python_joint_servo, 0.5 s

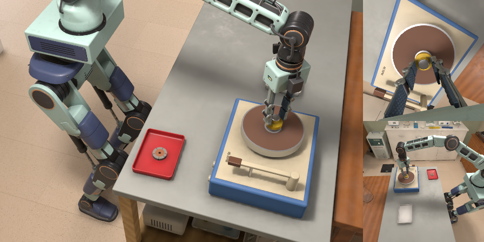R joints 23 61 23 48 -21 74 -137, 683 -163 945, 1 -1 -100, 75 66 0, 37. Torso joints 365. Base. Camera 667 -1010 1822, -19 64 -75, 95 30 1
arm.servo_j([0.402, 1.058, 0.402, 0.841, -0.368, 1.289, -2.389])
arm.gripper.move(0.037)
torso.move(0.365)
base.move(0.000, 0.000, 0.000)

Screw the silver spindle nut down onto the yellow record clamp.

arm.servo_j([0.407, 1.061, 0.411, 0.839, -0.376, 1.294, -2.469])
arm.gripper.move(0.017)
